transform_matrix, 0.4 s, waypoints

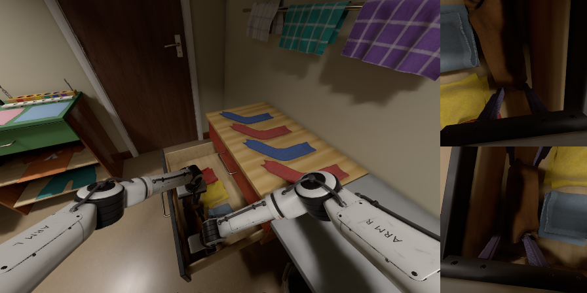R 337 75 471, 11 21 -97, 38 -91 -16, 55. L 525 155 471, 5 19 -98, -38 91 16, 55. Base. Head 0 42. Camera 154 0 1197, 74 0 -67, 0 -100 0
right matrix: 0.917 0.382 0.113 0.337 0.353 -0.911 0.213 0.075 0.185 -0.156 -0.970 0.471; gripper: 0.055
left matrix: -0.922 -0.385 0.051 0.525 -0.369 0.909 0.191 0.155 -0.120 0.158 -0.980 0.471; gripper: 0.055
base: 0.000 0.000 0.000
head: 0.001 0.733

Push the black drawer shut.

right matrix: 0.917 0.382 0.113 0.330 0.353 -0.911 0.213 0.072 0.185 -0.155 -0.970 0.494
left matrix: -0.922 -0.385 0.051 0.533 -0.369 0.909 0.191 0.157 -0.120 0.158 -0.980 0.493
head: 0.004 0.734
